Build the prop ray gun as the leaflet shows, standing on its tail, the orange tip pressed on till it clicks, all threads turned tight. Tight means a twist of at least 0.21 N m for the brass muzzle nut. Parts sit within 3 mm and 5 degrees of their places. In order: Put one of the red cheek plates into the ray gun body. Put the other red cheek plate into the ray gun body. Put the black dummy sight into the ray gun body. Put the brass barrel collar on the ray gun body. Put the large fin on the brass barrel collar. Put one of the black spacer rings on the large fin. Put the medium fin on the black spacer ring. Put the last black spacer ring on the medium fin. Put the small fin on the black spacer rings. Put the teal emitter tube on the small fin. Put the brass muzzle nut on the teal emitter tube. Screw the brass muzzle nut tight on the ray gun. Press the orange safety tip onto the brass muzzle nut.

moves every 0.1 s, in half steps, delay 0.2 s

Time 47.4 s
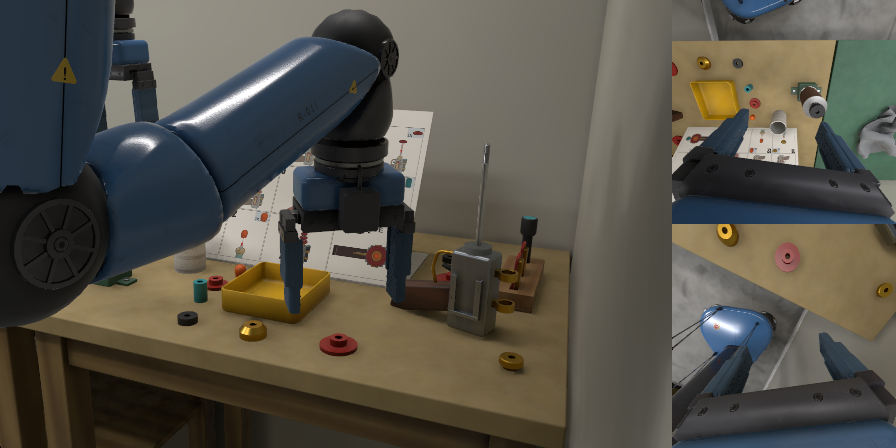C515 R504558388500600508597498526094e460519320 L425530465504600505415500552094e389498395

hold
R503502508500492500500 L501508494498492501500
R507508522501480502500 L502524486497480502500
R512514542503462500500 L503548475494462502500
R518520564504440502500 L507574462490442503500
R518526577502428503500 L510586460487430503500
R517526578502424503500 L516588465486426501500
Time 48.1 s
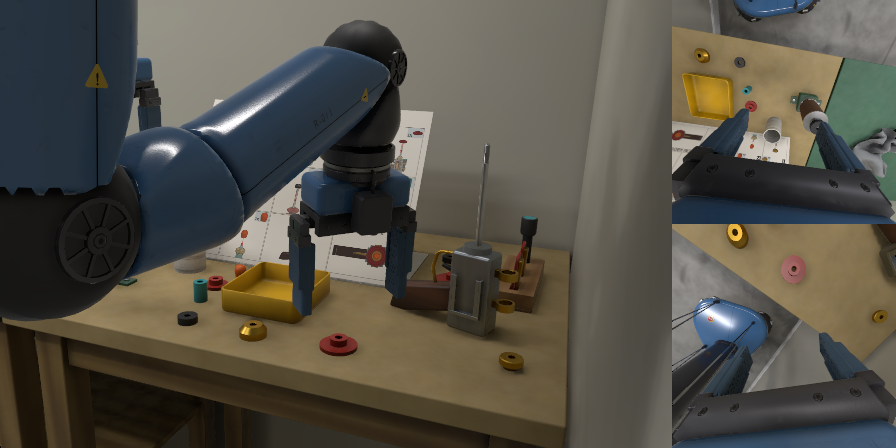C515 R506560395498600509588498547094e463520324 L426538461501600502405500532094e389500393

R511522577505422504500 L528582481486424498500
R507520575504422505500 L540572500486424498500
R502518572502422503500 L531546504486424495500
R498516570501424504500 L509518496490424493500
R494514568501424504500 L485498481491422492500
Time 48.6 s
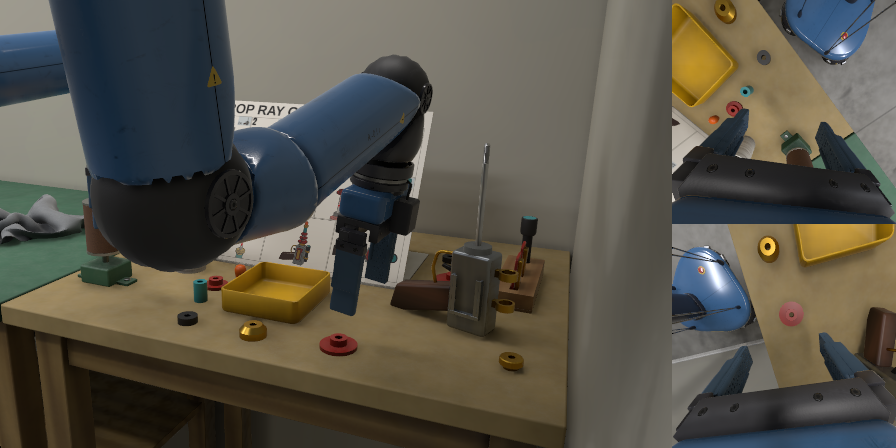C515 R509567416488599506534499594094e475520343 L433560455504599489407500462094e391500391

R487512563501422504500 L469488466492424489500
R480508560501422504500 L457482457492424489500
R476504558501424504500 L454478452494424489500
R470504556498424504500 L450476450496424488500
R466502554497422502500 L447476450496424488500
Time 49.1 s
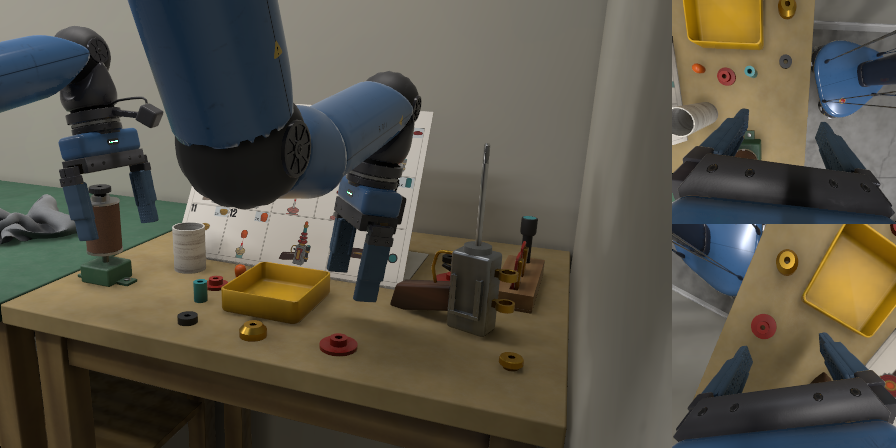C515 R506571435483598494461499592094e483515363 L427558448521597490457500410094e382508383

R459498552497422502500 L444476450497424487500
R452496546497424502500 L440476448500424487500
R446492541497424502500 L438474449502424489500
R442490536498422501500 L438474449504426489500
R444488525498422501500 L447478457504440492500
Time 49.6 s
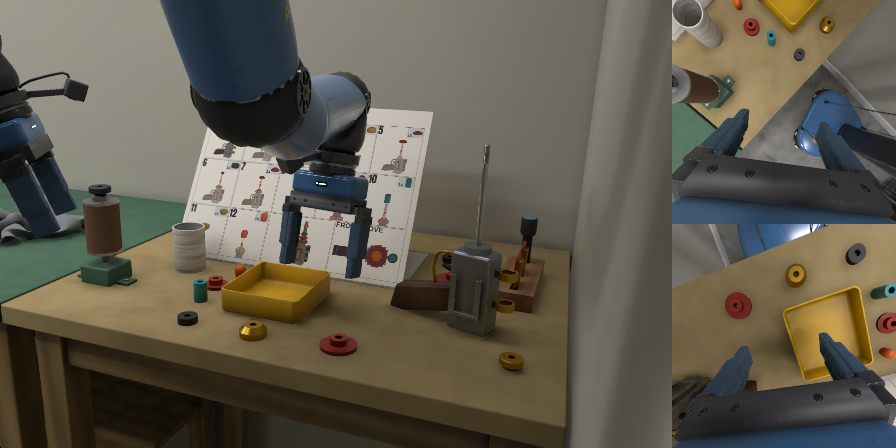C515 R494571449490597480409499542094e482506381 L412552434533594510528500404094e368519358

R447488513496424501500 L463484471504458495500
R451492502494424499500 L479490486503476498500
R455492494496424498500 L492496496500490500500
R461492485496424498500
R463492475496422498500
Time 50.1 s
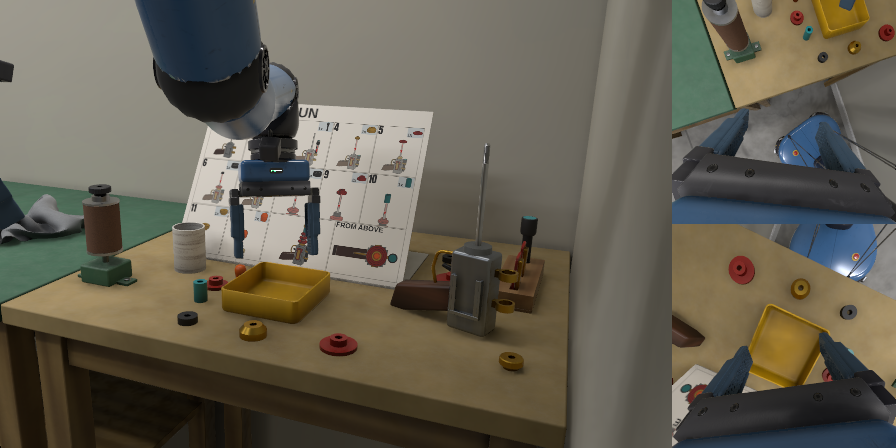C515 R480568453507597475405499469094e473502389 L401547425531591527565500424094e361521338

R466494465498422497500
R468494459498422497500
R472492453496424495500
R472492451496424495500
R474494447499424496500
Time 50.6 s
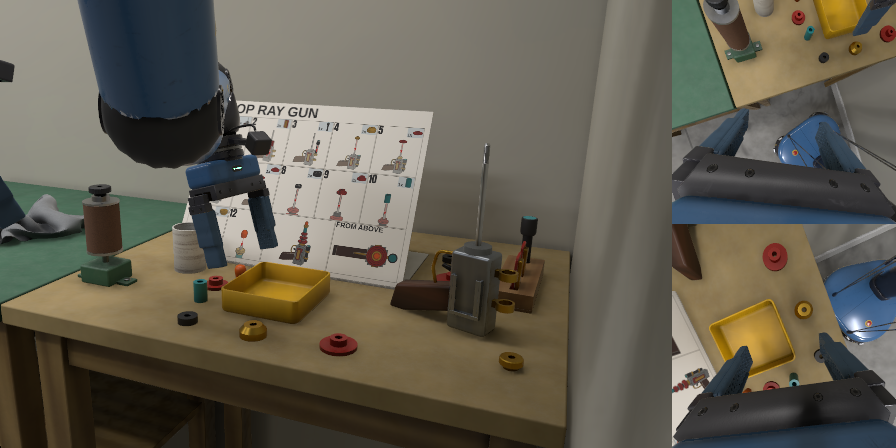C515 R470566445526595485451500413094e465510376 L401547426531591526566500425094e361521338

R475496444499422496500
R476496438499422496500
R476494435501424494500
R477494434502424496500
R478496431502422496500
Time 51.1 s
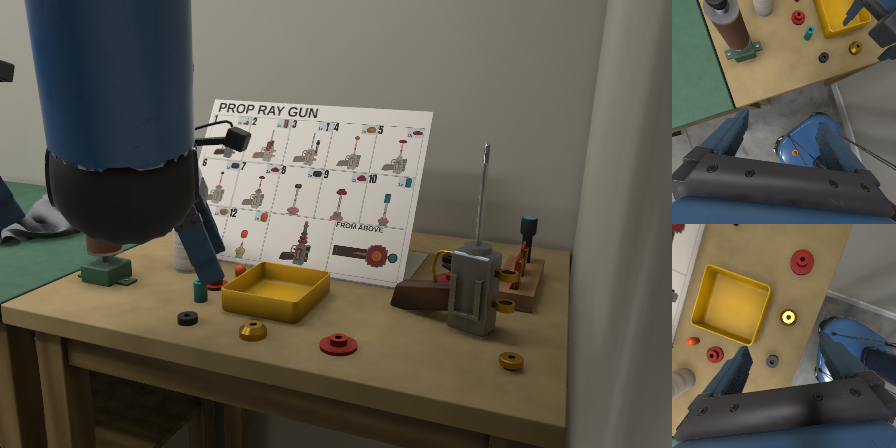C515 R463564429533594508523500403094e465519351 L401547426531591526566500424094e361521338

R478496429502422496500
R479496426503422498500
R479496426503424498500
R479496426503426498500
R482498436503438500500
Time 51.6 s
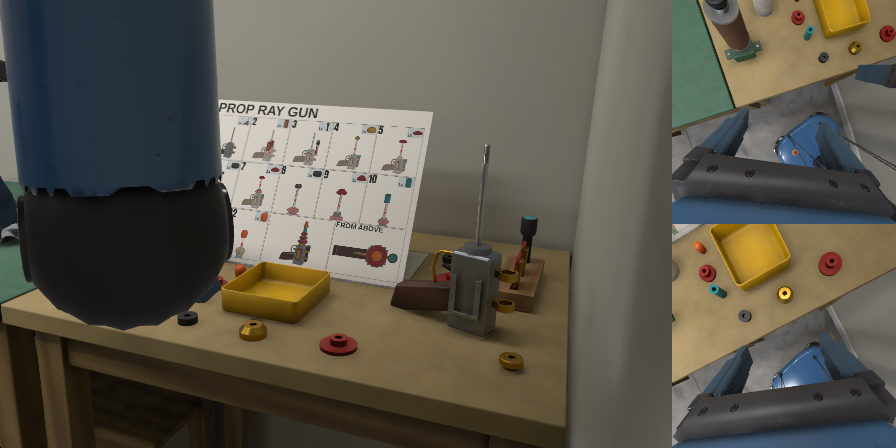C515 R457563409522592532583500445094e475520321 L401547426531591526566500424094e361521338

R488498454503456500500
R495498476500476500500
R497500492500492500500
hold
hold
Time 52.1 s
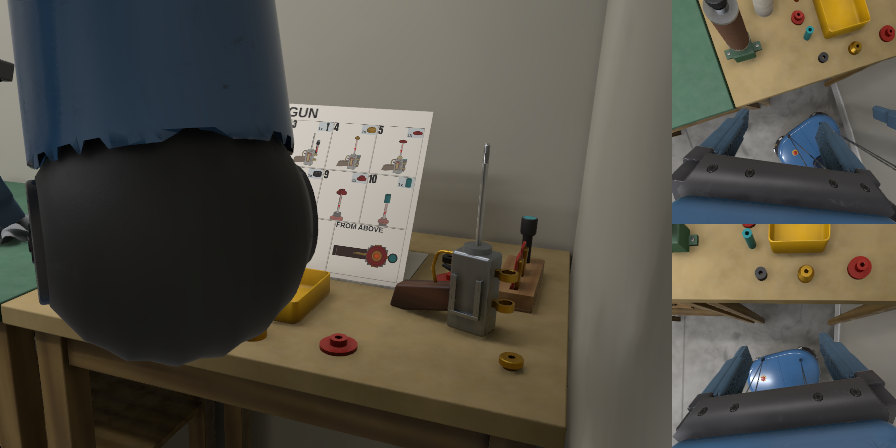C515 R453562397507591540599500484094e486514303 L401547425531591527566500424094e361521338

hold
R502494499 L500494497
R502482499e499482498 L500482497e499482498
R500470500e499468498 L500470500e499468498
R500470500e500466500 L498470501e499466498
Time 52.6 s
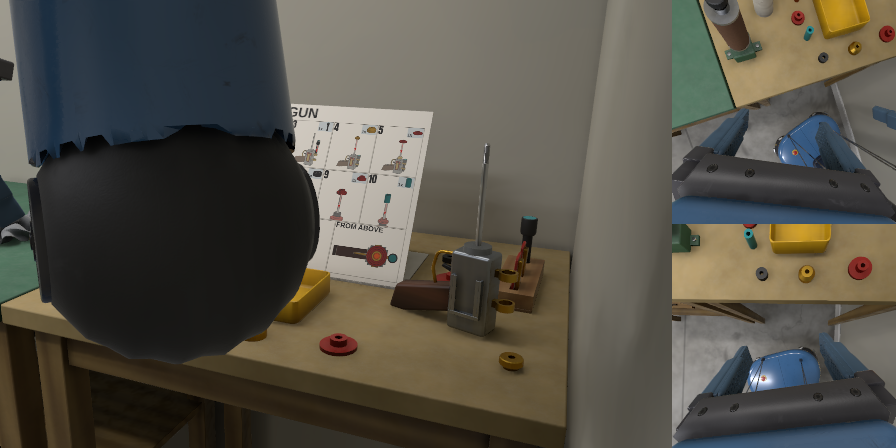C515 R453561397507591541599500484094e486514302 L401546425531591526566500424094e361521338

R500482500e500480500 L500482500e499480498
hold
hold
hold
hold
hold
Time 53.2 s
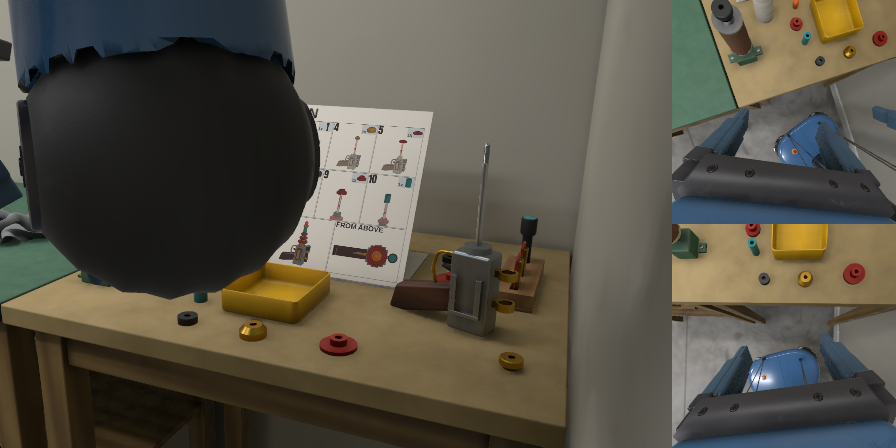C515 R453556397507591541599500484094e486508302 L401541425531591526566500424094e361515338

B502500497
B507499491
B512498484
B517497477
L502502506 B521496471
B525495465
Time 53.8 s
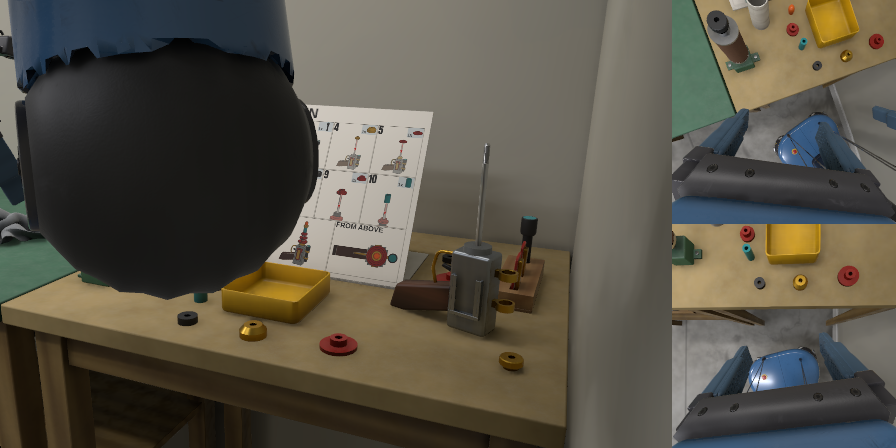C515 R456556398508591541598500481094e486508303 L406541429532591526563500422094e362515342

B529495460
B532494455
B535493451
B537493448
B539493446
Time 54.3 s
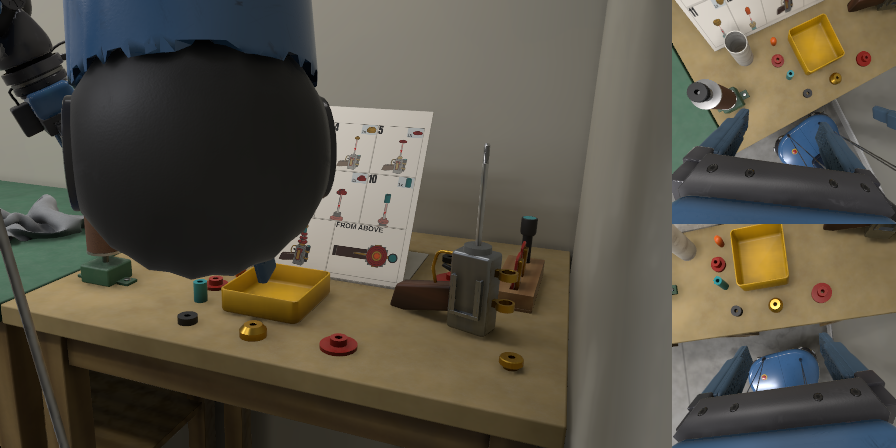C515 R473556407514591539594500466094e488508307 L427541445535591520550500414094e371515364

B541492443
B542491441
B542491442
B541492442
B541492443
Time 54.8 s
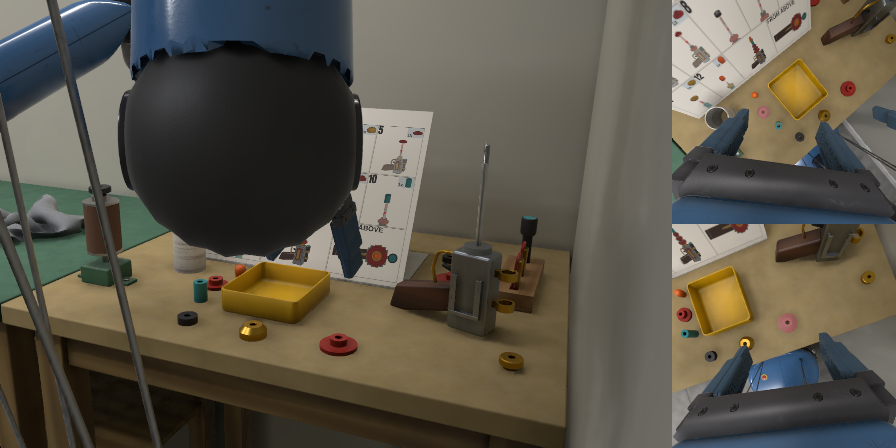C515 R498556414522591535585500447094e491508313 L462541461539591512531500405094e388515393

B539492445
B537493448
B535494451
B532494456
B528494460
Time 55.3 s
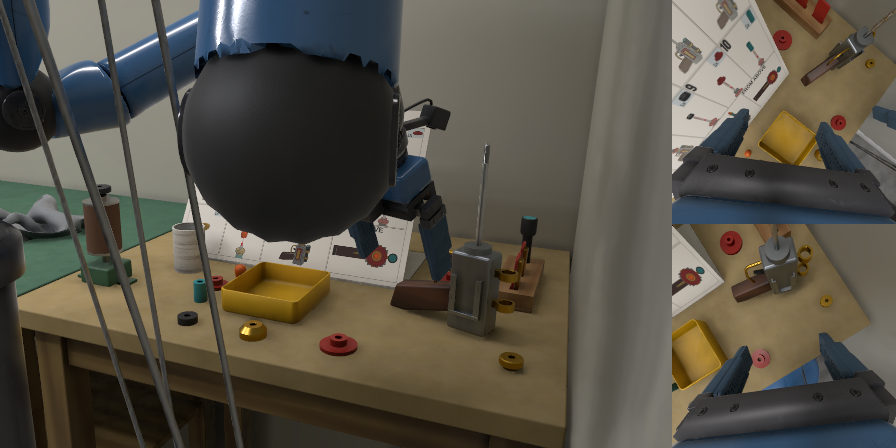C515 R523556415529591529572500430094e495508318 L498541469540591504510500400094e412515418

B525495465
B521497471
B516498478
B511498484
B507499490
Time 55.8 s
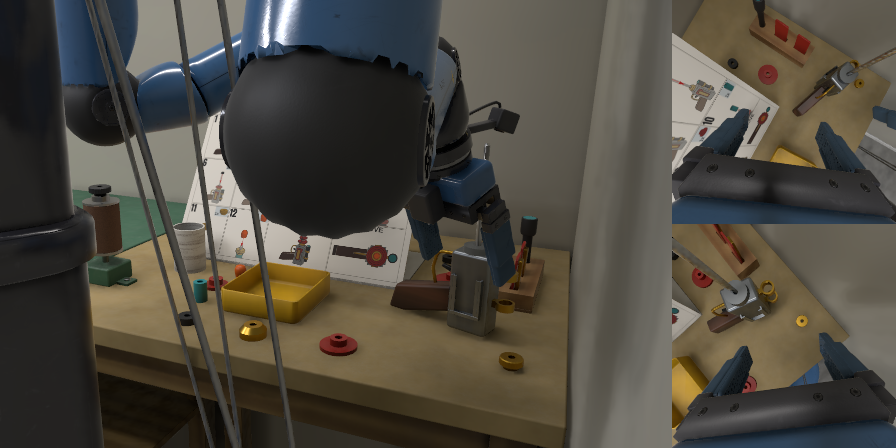C515 R540556413532591525561500421094e499508321 L522541469540591498496500400094e431515432

hold
hold
hold
E512503
E539511
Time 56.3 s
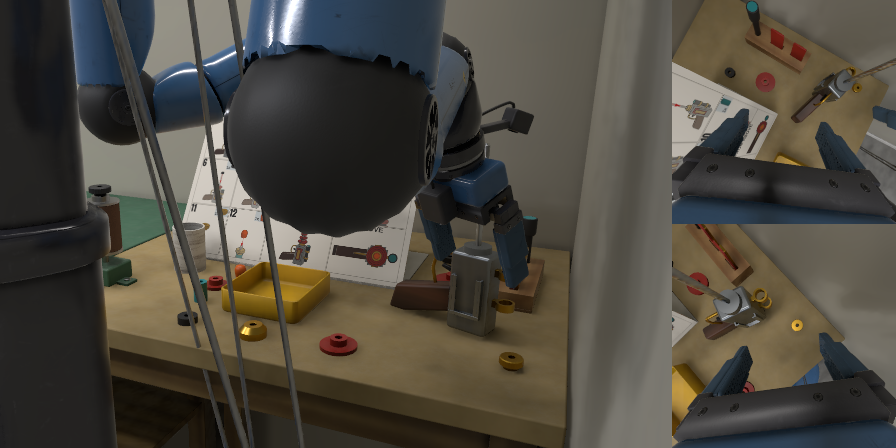C515 R542556412533591524559500420094e500508322 L525541469541591497494500400094e436515435

E572521
E598529
E607531
E595528
E566519
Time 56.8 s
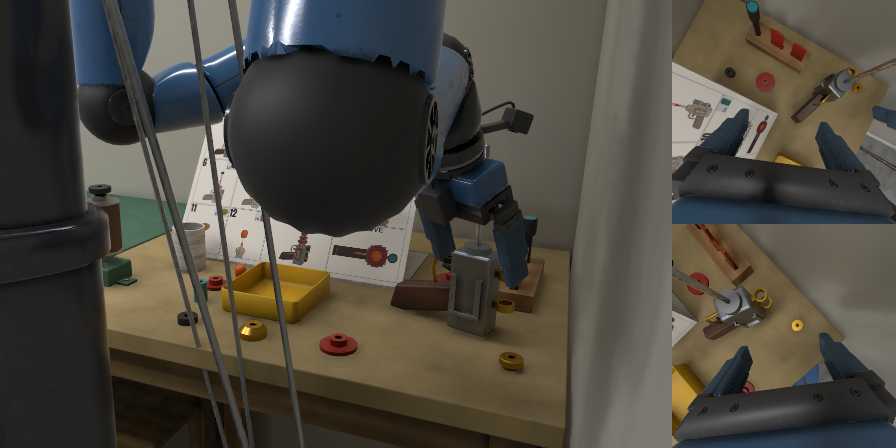C515 R542556412533591524559500420094e500508322 L525541469541591497494500400094e436515435

hold
hold
hold
hold
hold
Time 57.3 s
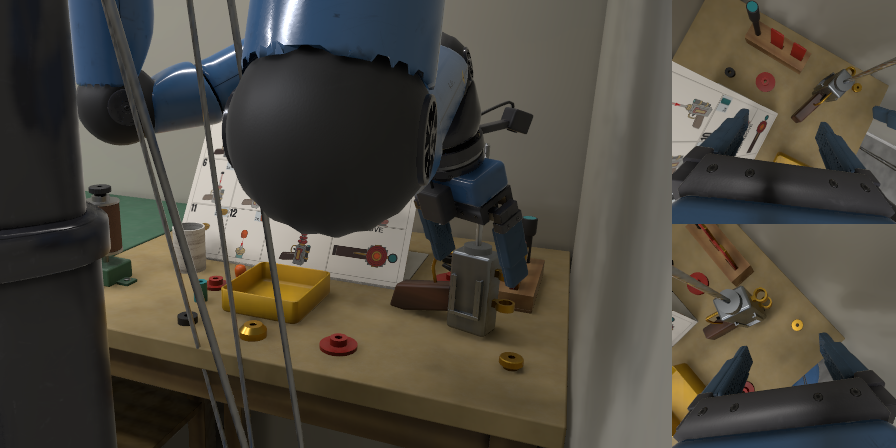C515 R542556412533591524559500420094e500508322 L525541469541591497494500400094e436515435

hold
R500498500504500496500 L507502501500512500460
R501500501508500488500 L520504502500526503460
R503512503514500483500 L534510504500544506460
R504524504518500478500 L544514505502560507500
R506524503516500480500 L548514507503568506460
R503516503511498485500 L551514507503572506471
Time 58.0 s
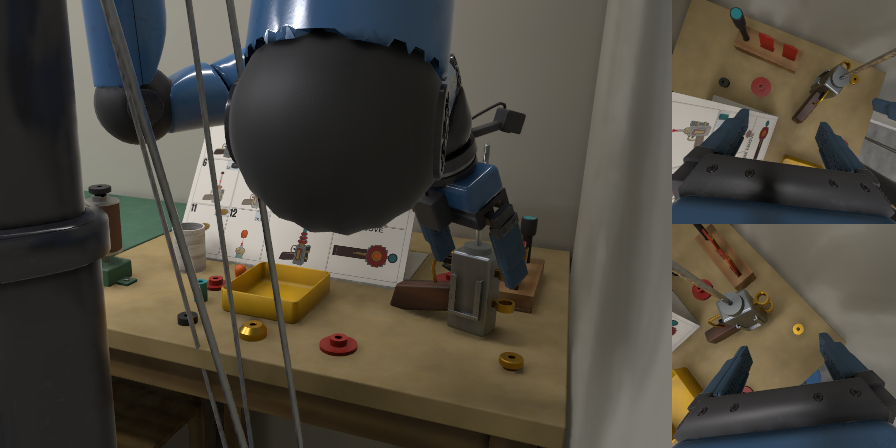C515 R542557413540587530559500420094e501506317 L529542470537592490475500403087e442515438

L548514507506574505500
R500502500501500499500 L544514505506574505500
L543516504507572504500
R499500499 L541516503506572503500
L540516501507572501500
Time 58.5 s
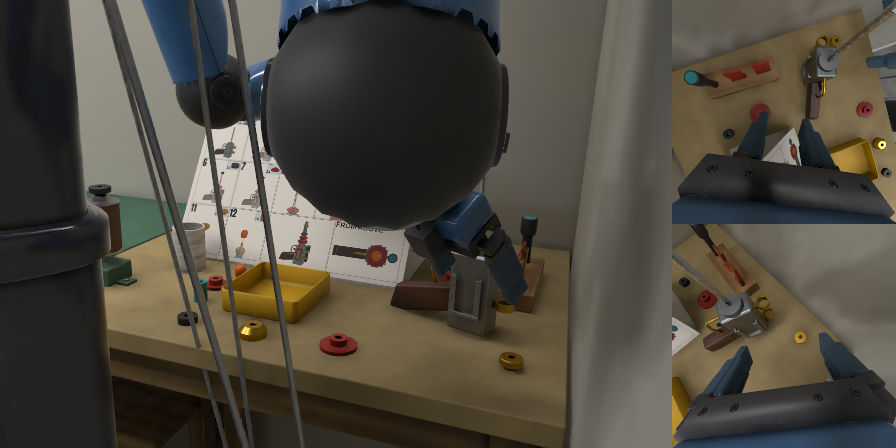C515 R543561413549579537560500420094e505504313 L543547471518595474419499441044e464510450

L538516500507574501500
L535518497508574500500
L534518496510572498500
L529520492508572497500
L524520486506574497500
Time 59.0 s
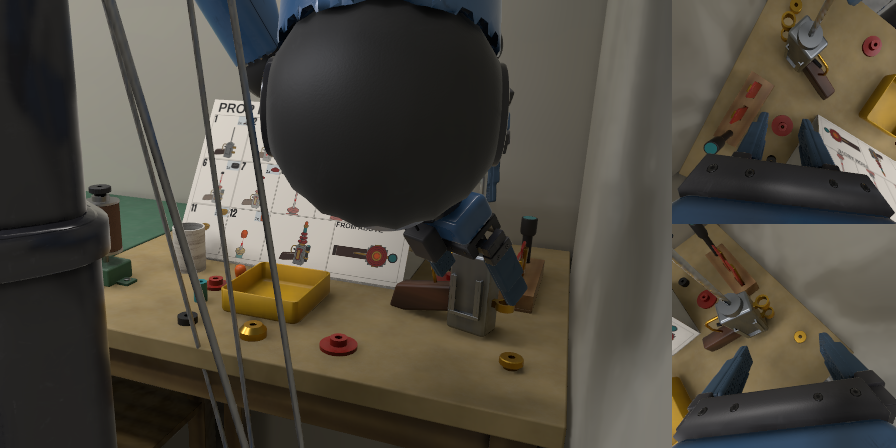C515 R543561413549579537560500420094e505504313 L554552472497597474400499508044e482502455

L513522477506574497500
L507524469505572494500
L506524464505572494500
L507522466504572493500
L510516468504574493500
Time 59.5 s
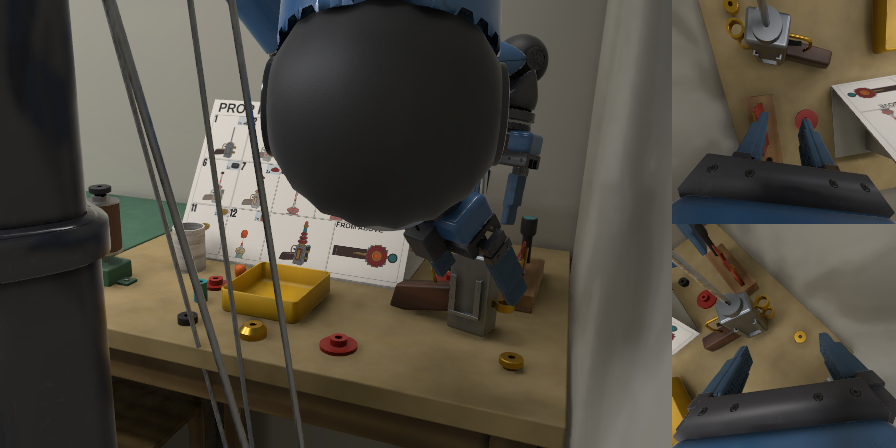C515 R543561413549579537560500420094e505504313 L559558467486598486429500570044e491497452

L517510475503574494500
L528498485501572493500
L538490494500572492500
L544486503500572492500
L547486505498566493500
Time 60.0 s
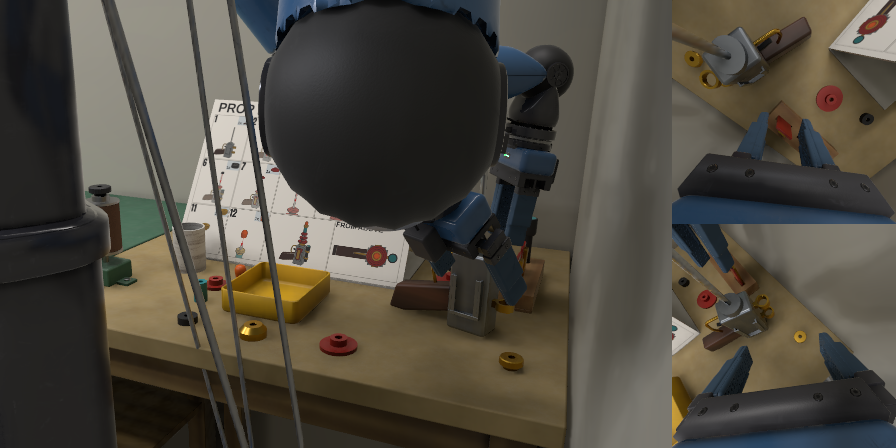C515 R543561413549579537560500420094e505504313 L564561459488599499491500600044e492497446

L533506506497542494500
L516522504498520496500
L504518501
hold
hold
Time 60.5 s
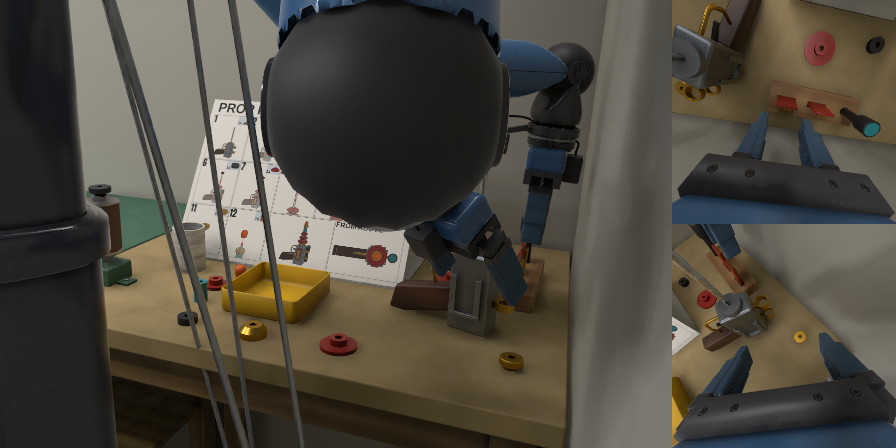C515 R543561413549579537560500420094e505504313 L573562460494600502538500592044e499492446

L499514499499500499500
L499530501498502496500
L500536503
L499536501
L500528500
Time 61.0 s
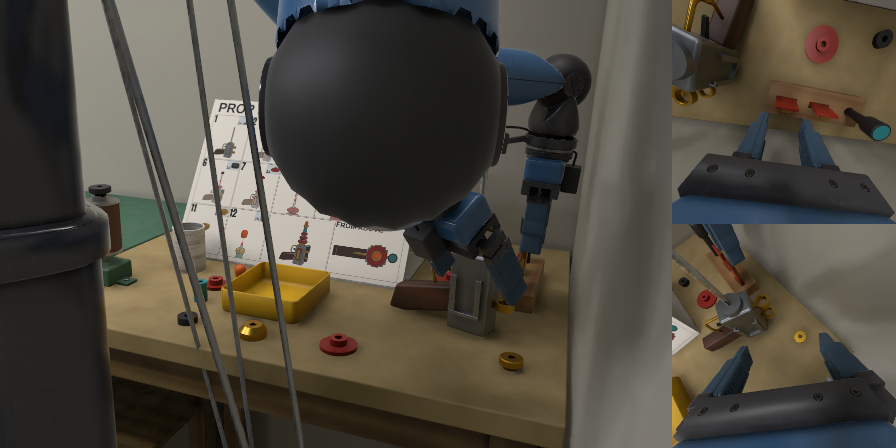C515 R543561413549579537560500420094e505504313 L573566460495600502540500592044e498492446

L500518500
L501508499
hold
L500498500
hold
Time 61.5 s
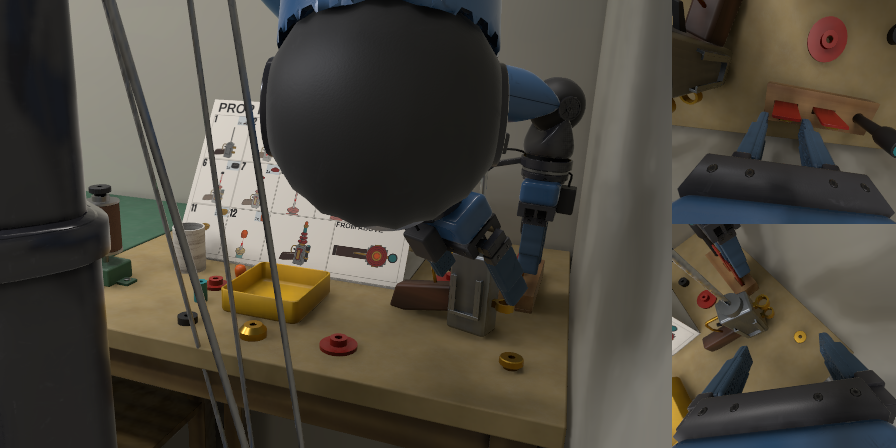C515 R543561413549579537560500420094e505504313 L573573460496600502540500592044e500490447

L500500500500500500460
L500500500500500500460
L500498500500500500460
hold
hold
L500500500500500500469
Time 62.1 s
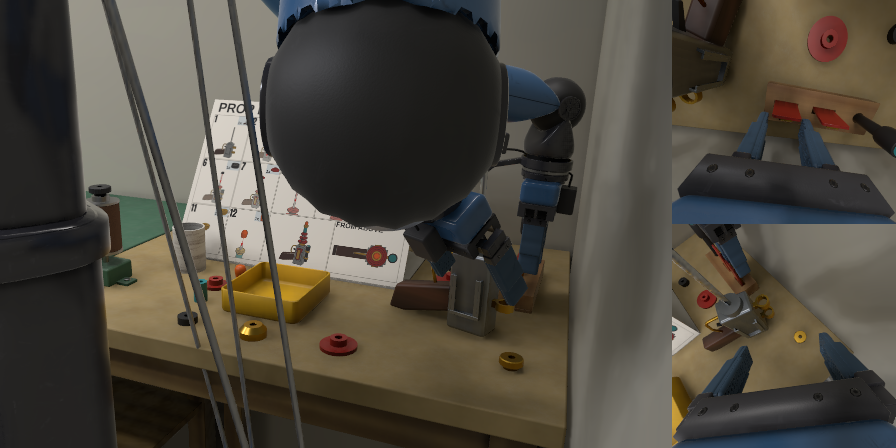C515 R543561413549579537560500420094e505504313 L573573460496600502540500592044e500490447

hold
hold
L500498500
L500488500
L500476500
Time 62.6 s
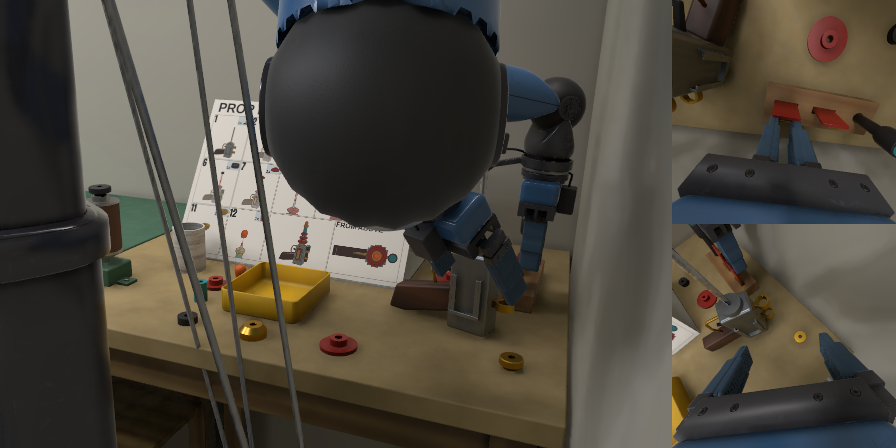C515 R543561413549579537560500420094e505504313 L573572460496600502540500592017e500490447

L499464499
L494456500500496500500
L478458506499474499500
L461462513496450499500
L452470510494436497500
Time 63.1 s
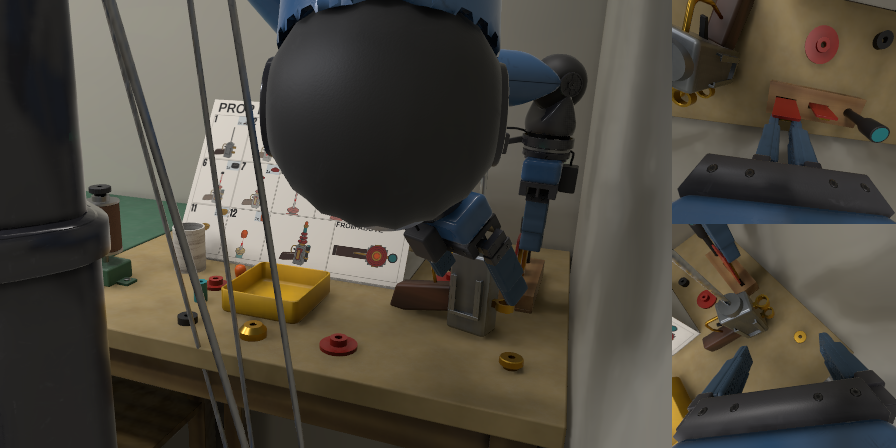C515 R543561413549579537560500420094e505504313 L572564460497600502536500593017e497493446

L455472502496430496500
L463464484497426494500
L473452470497426494500
L481442455497428494500
L487436447498428496500
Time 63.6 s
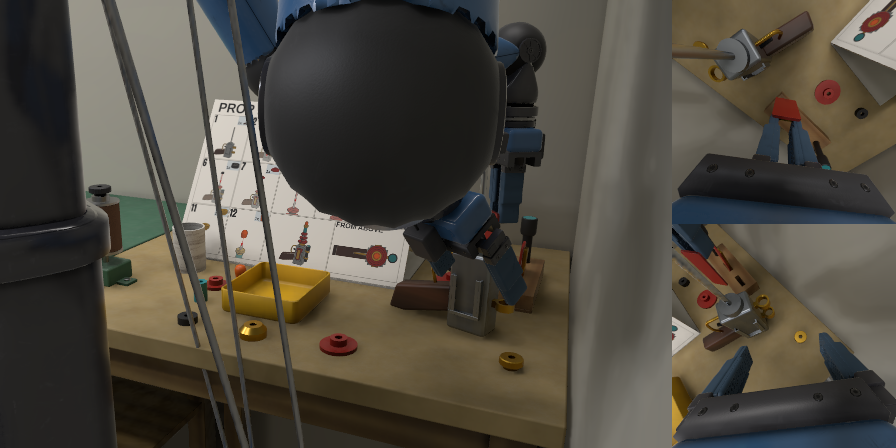C515 R543561413549579537560500420094e505504313 L561554460502600497474503596017e483503446

L480450451500432500500
L475470463502442504500
L481494479500466508500
L493508493499488513500
hold
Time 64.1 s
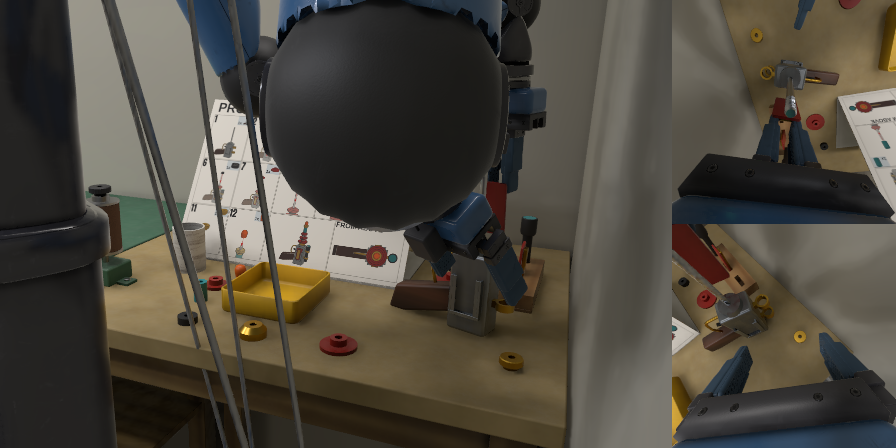C515 R543561413549579537560500420094e505504313 L556541448504600500424503565017e477506441

hold
L500500500499500501500
hold
hold
L499508499501500499500
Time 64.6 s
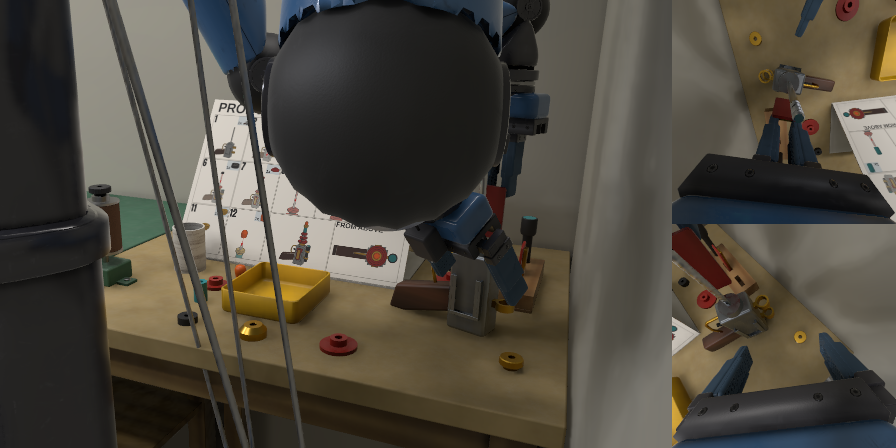C515 R543561413549579537560500420094e505504313 L555543448499600499422500563017e479505441

L497516497
L497522497501500499500
L499524499
L497524497
L497520494
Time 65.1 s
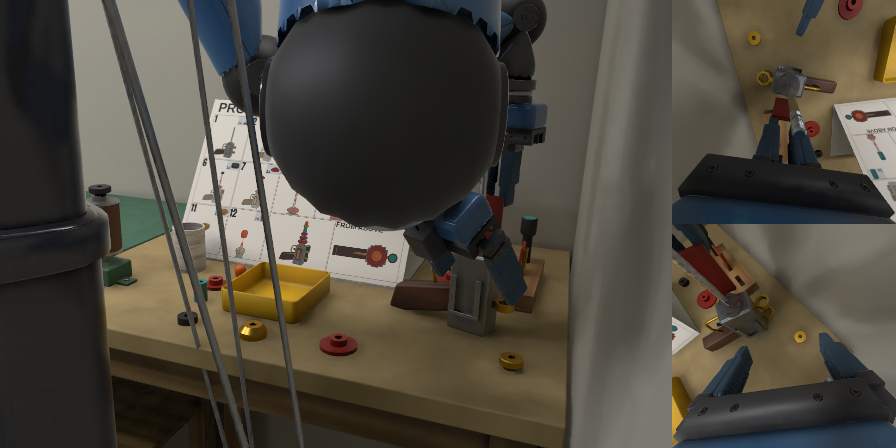C515 R543561413549579537560500420094e505504313 L555547447499600500422500563017e478506440

L496516496
L499514499
L499512499
L499510499
L499510499
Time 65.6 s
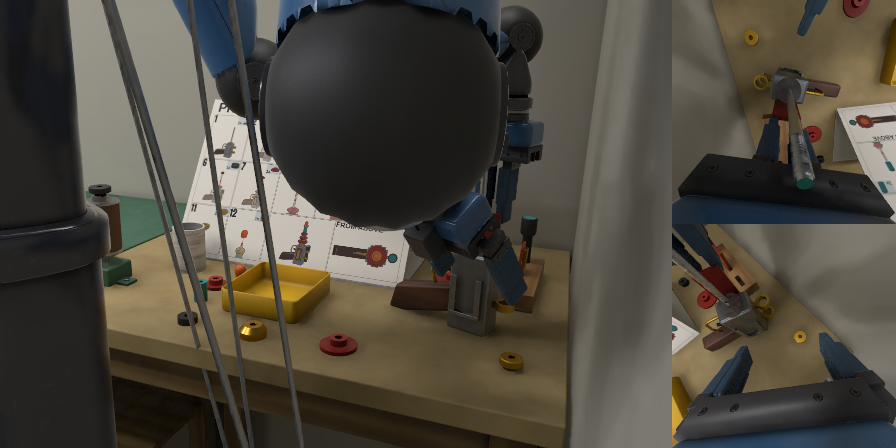C515 R543561413549579537560500420094e505504313 L554552447500600500422500563017e476507440

L499510499
L500508500
L499508499
L500510500
L500514500500500500500
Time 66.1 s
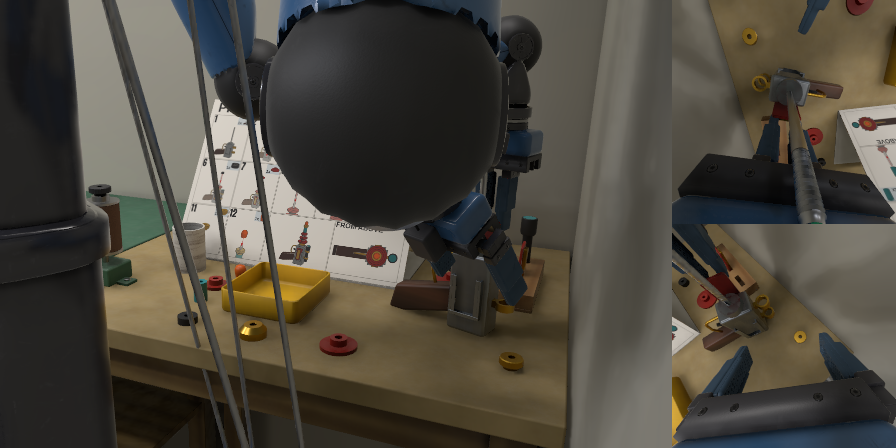C515 R543561413549579537560500420094e505504313 L554554446500600500422500563017e476507440

L500514500501500499500
L500514500
L500514500
L500512500
hold
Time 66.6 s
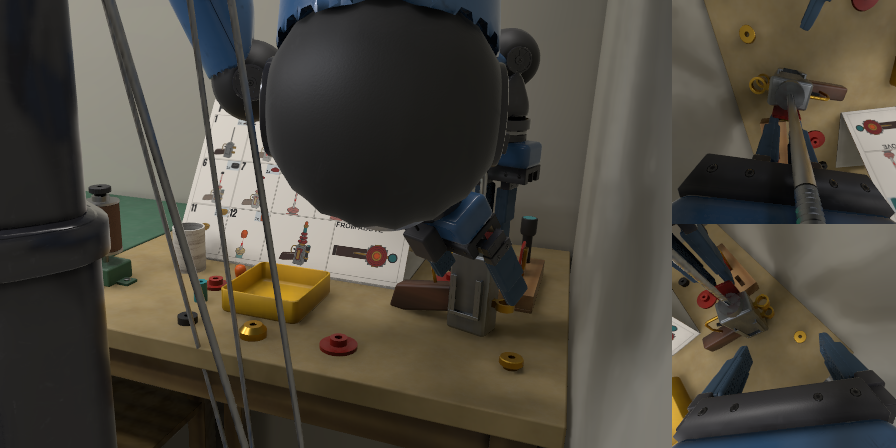C515 R543561413549579537560500420094e505504313 L554558446500600501422500563017e475507439

L500502500
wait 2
R500500500500500500460 L500498500500500500540
R500500500500500500460 L500498500500500500540
R500500500500500500460 L500500500500500500540
L500500500500500500540
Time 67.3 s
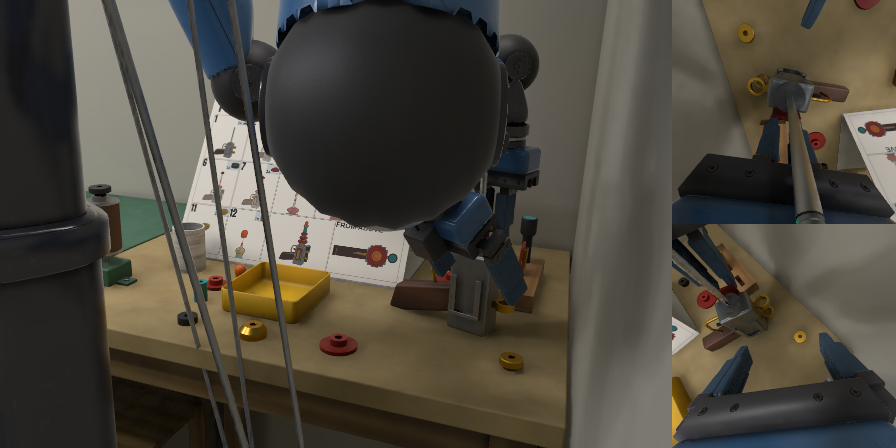C515 R543561413549579537560500420094e505504313 L554560446500600501422500563017e475507439

R500498500500500500460 L500500500500500500538
R500498500500500500471
hold
hold
L500496500
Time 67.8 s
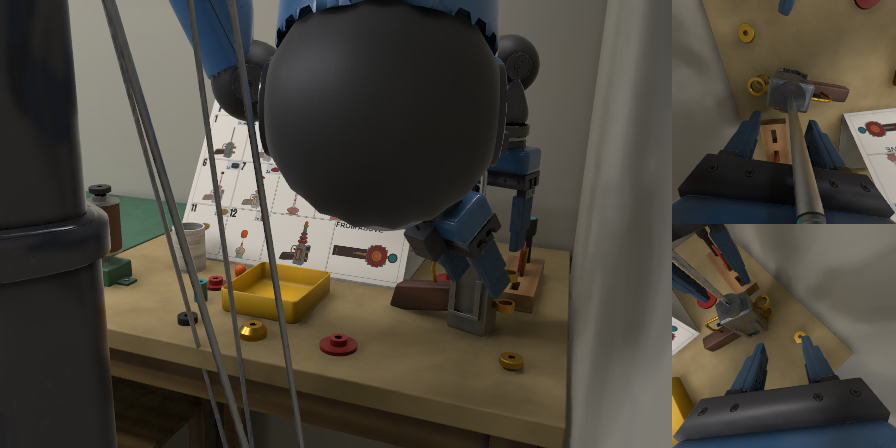C515 R543561413549579537560500420048e505504313 L554560446500600501422500563062e475507439

L500482500500500497500
L500462500
L497440500500500494500
L499422501501498490500
L495418506498492479500
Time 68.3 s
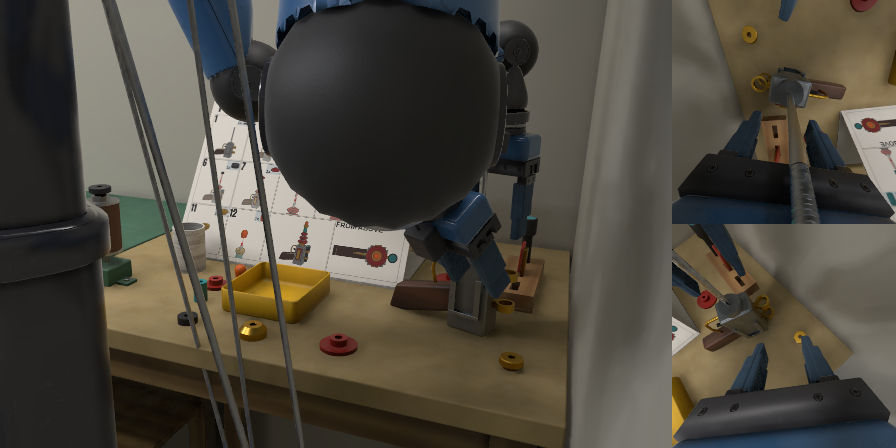C515 R543561413549579537560500420048e505504313 L554554446502600501422501563062e474507439

L486422512495486468500
L474446519492476462500
L463476523487470464500
L447524516485472481500
L434562504483476501500
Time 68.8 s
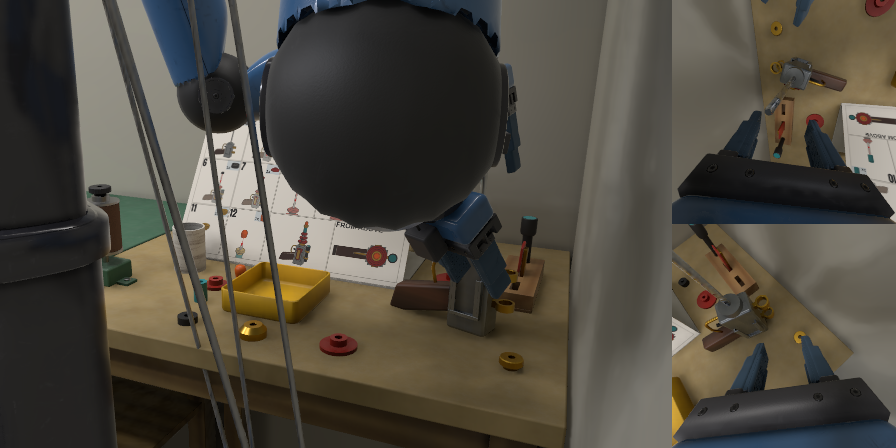C515 R543561413549579537560500420048e505504313 L551535450529596499418525551062e464511440

L422572490481480512500
R500500503 L410562482481484518500
R498496514502506504500 L403554475481486521500
R494490533500516511500 L400548473481488521500
R491482563501528520500 L398544471481488521500
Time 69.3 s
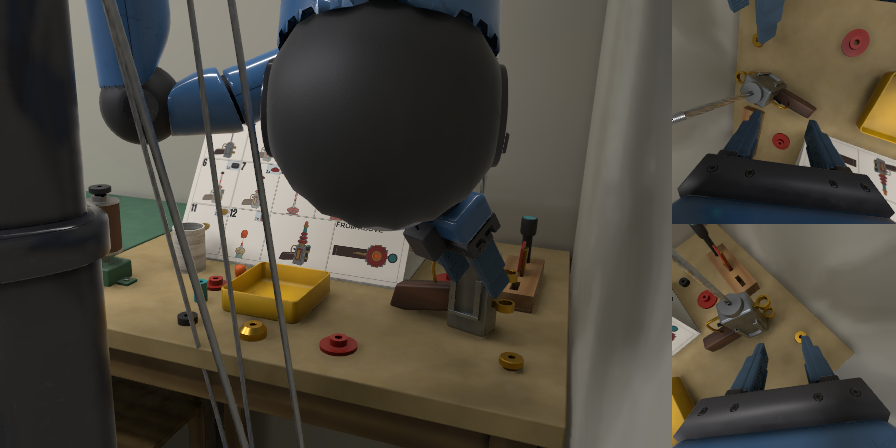C515 R543561414549579536559500419048e505504313 L530550448525596488408528528062e442515437

R486476585502538527500 L398544471479490519500
R485472598504546531500 L398542471479490519500
R487470600505552532500 L400540470479490519500
R487468600508556532500 L401538468478492518500
R487468600512558531500 L401540468478492518500
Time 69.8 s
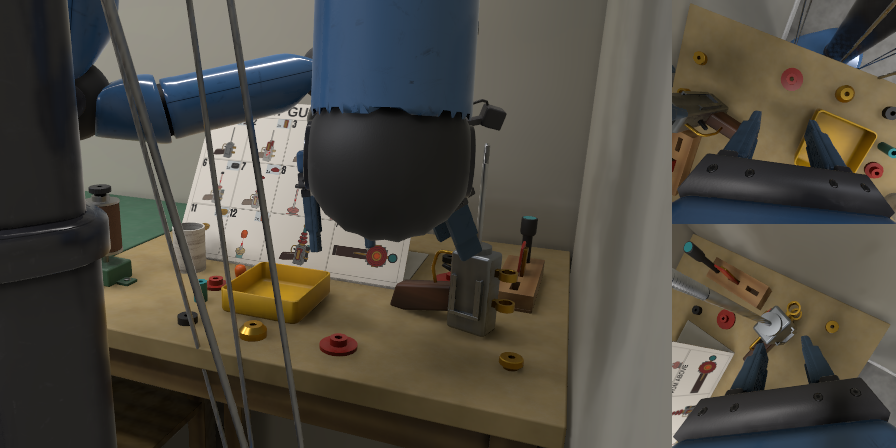C515 R540555434540588524527513405048e508513337 L501562440510595472402514514062e422513431

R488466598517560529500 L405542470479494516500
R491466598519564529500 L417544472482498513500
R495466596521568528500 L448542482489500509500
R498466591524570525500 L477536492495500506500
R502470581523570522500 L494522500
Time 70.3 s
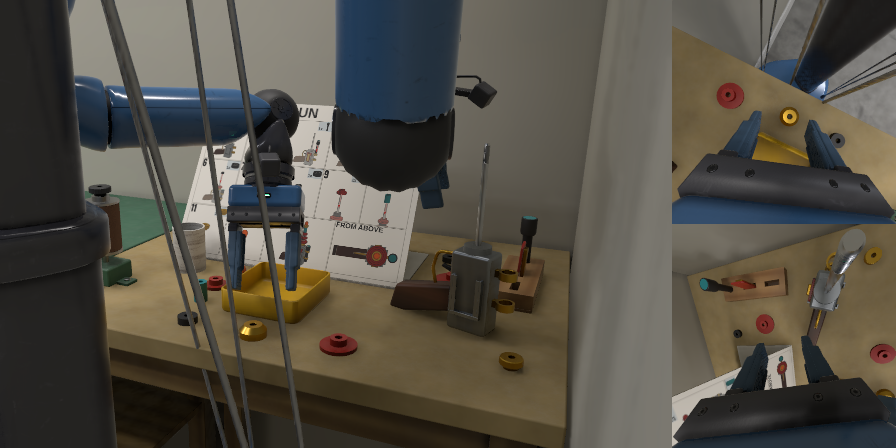C515 R537546462525595518465527410048e512513372 L477574432498589454400502507062e410509420

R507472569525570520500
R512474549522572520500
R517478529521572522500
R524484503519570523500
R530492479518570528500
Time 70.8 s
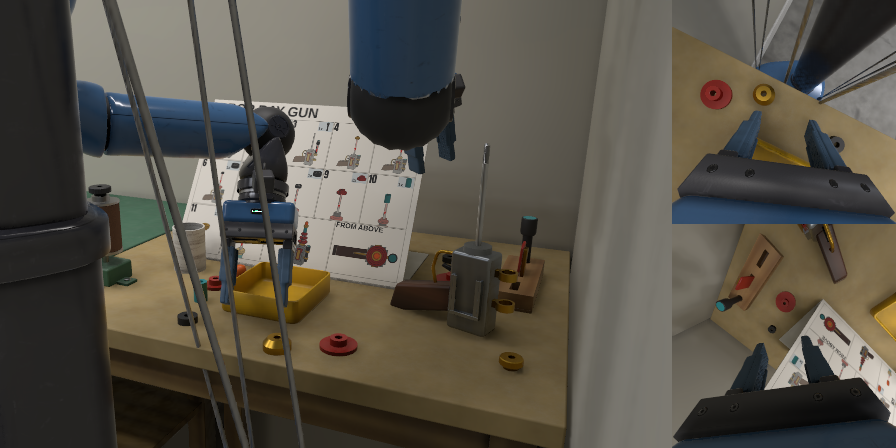C515 R539538480520595523413528460048e515508391 L475578432497588453400500507062e410509419

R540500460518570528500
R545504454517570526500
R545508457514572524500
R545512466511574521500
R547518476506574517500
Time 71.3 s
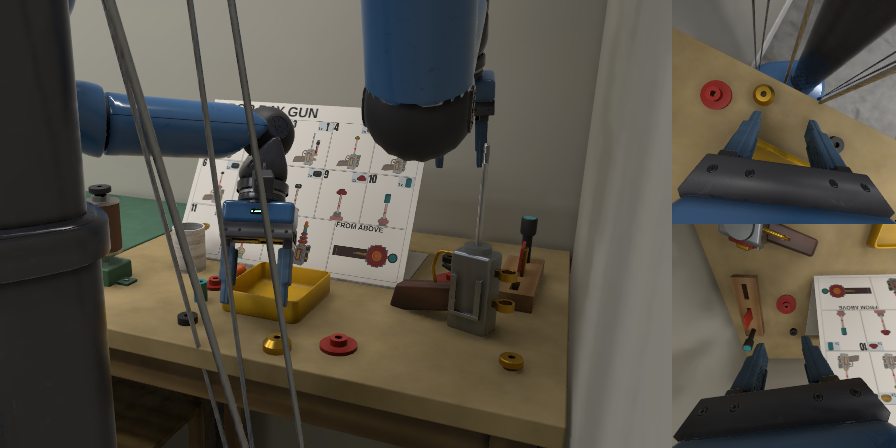C515 R549537473513595528404505528048e519509386 L475578432497588453400500507062e410509419

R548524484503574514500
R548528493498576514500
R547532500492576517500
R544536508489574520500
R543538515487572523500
